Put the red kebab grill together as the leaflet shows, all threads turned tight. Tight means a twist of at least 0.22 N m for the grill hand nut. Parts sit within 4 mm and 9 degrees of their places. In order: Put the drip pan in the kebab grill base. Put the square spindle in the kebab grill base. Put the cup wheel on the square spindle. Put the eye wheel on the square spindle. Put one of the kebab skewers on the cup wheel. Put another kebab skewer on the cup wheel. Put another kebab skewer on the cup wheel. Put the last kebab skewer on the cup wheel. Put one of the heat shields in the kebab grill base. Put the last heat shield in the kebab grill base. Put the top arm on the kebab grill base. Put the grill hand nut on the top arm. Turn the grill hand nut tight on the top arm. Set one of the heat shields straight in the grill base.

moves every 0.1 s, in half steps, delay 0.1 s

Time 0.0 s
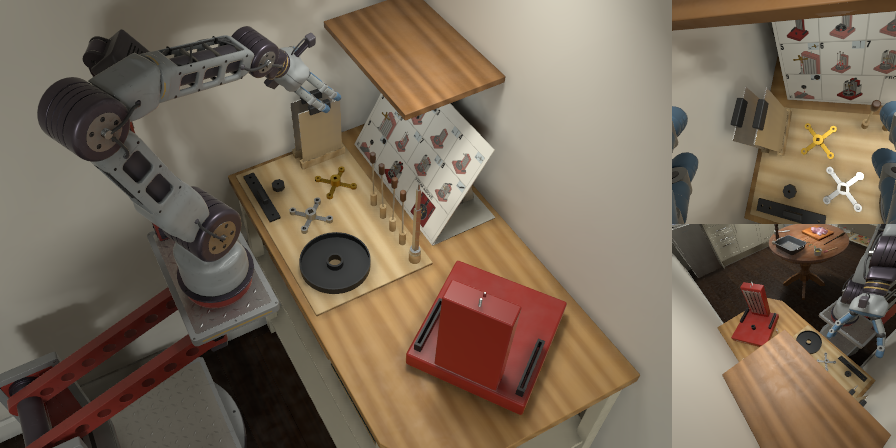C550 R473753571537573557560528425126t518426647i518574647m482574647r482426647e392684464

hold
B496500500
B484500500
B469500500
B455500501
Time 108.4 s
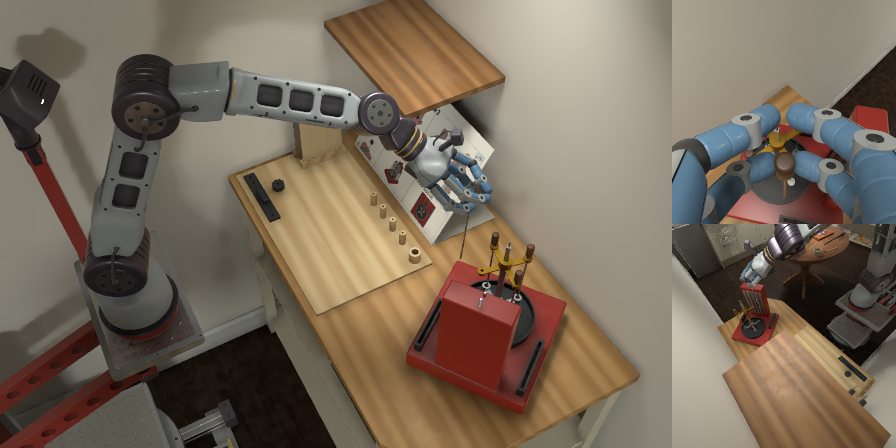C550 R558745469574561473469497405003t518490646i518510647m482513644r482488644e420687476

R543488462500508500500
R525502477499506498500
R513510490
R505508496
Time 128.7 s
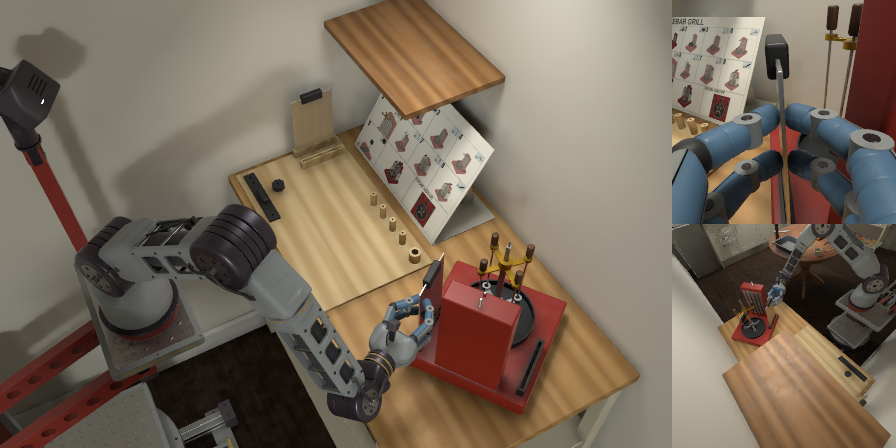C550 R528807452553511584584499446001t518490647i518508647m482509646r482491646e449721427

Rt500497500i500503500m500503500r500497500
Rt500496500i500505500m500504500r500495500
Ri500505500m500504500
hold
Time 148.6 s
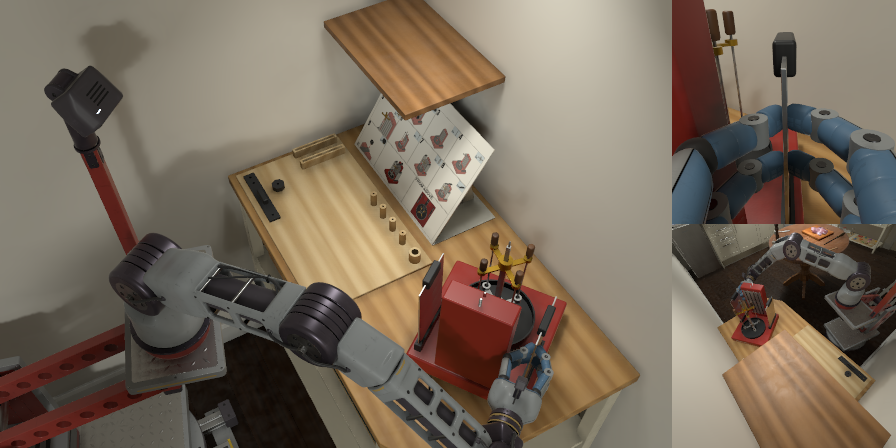C550 R580808424545509589589501455000t518495646i518507646m482507646r482495645e482751409

hold
Rt500527483i500458465m500462472r500533478
R501500502t500521488i500464473m500469480r500526485
Rt500515493i500472481m500477487r500517492
Rt500510496i500479488m500484492r500510496
Rt500508497i500483491m500487494r500507498
Rt500507498i500487494m500490496r500506498
Rt500506498i500490495m500492497r500505498
Rt500505498i500492496m500494497r500504498
R500502500t500504498i500494497m500496498r500503499
Rt500501499i500498499m500498499r500501500
Rt500499500i500499500m500499500r500500501
Ri500500499m500500499r500499500
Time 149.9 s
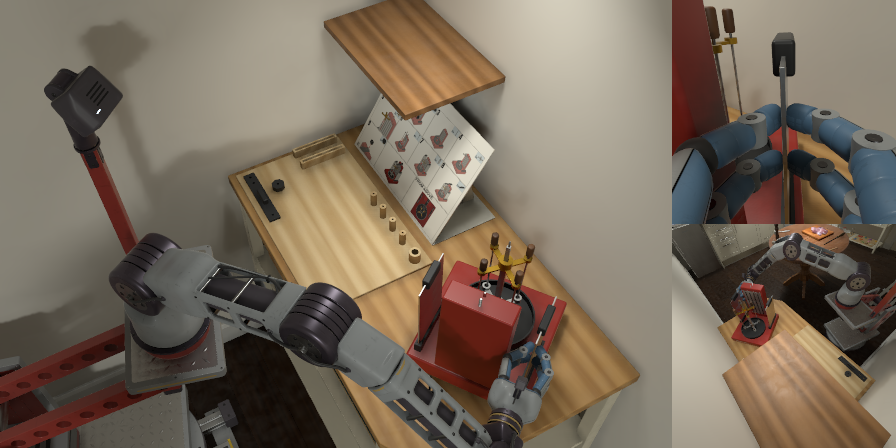C550 R580808424545510589589501455001t518492647i518509646m482509646r482491647e482751409

Rt500499500i500501500m500501500
Rt500499500r500499499
Rt500497500i500503500m500503500r500497500
Rt500494500i500506500m500506500r500494500
Rt500495499i500505500m500505500r500495500
Ri500502500m500503500r500497500
R499498498
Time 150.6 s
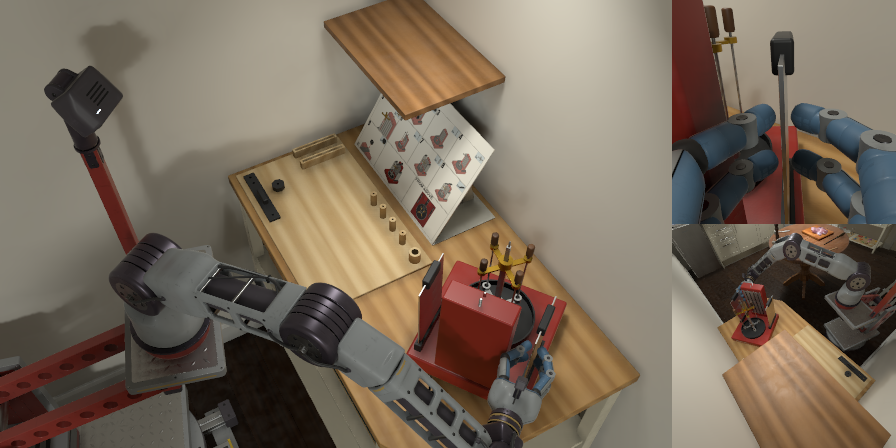C550 R580808424545510589589501455012t518486647i518514646m482514646r482486647e482751409

R492496486
R485494472m500499500
R476492456
R473490448
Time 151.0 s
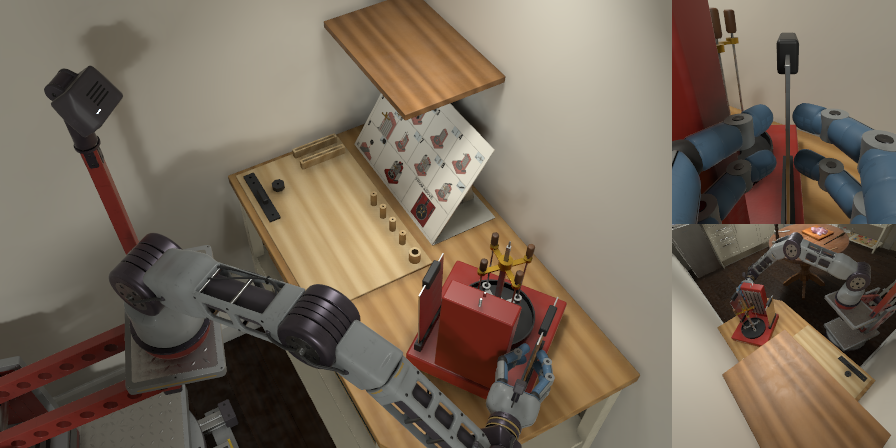C550 R577808420545510589589501455012t518485647i518514646m482514646r482486647e480751406

R475490454
R481492467
R491496482
hold
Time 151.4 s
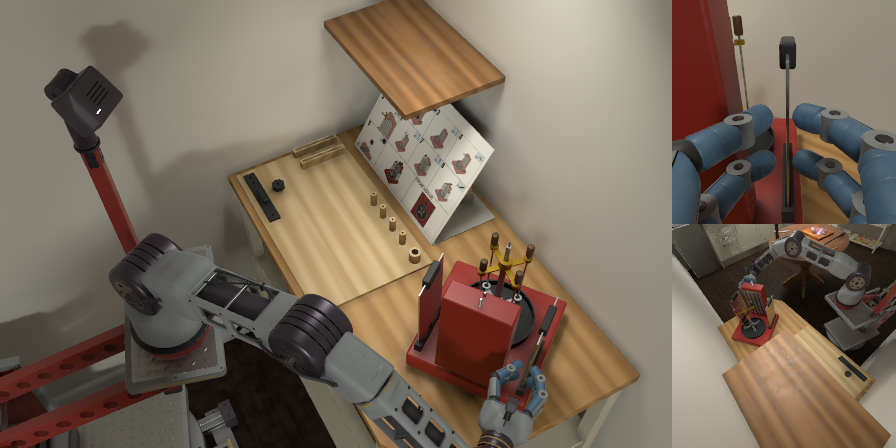C550 R573806412545510589589501455012t518485646i518514646m482514646r482486647e477751402

hold
hold
R480498508496498500500t500498500i500502500m500503500r500498500
R455496518492494501500t500495500i500506500m500506500r500494500
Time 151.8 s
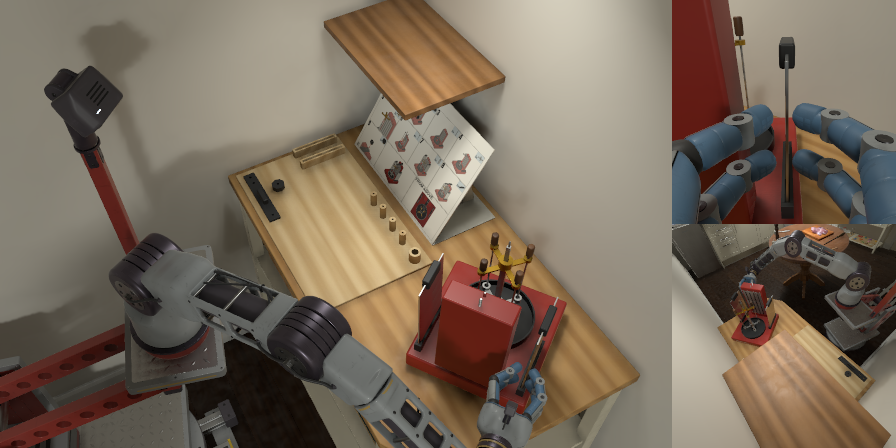C550 R573806412545510589589501455012t518485646i518514646m482514646r482486647e477750402

R429490528489492500500t500494500i500506500m500506500r500494500
R412492534487490501500t500496500
R401488537485488500500
R398490540483486500500m500501500
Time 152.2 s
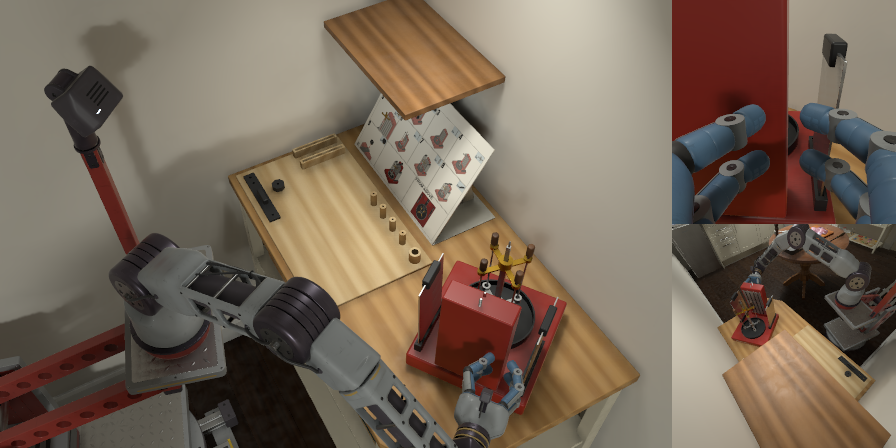C550 R560805416541516590591498459023t518480647i518519646m482519646r482481647e472737404

R397490545483484500500
R401492549484484502500
R405496554484486502500
R408498562481486501500
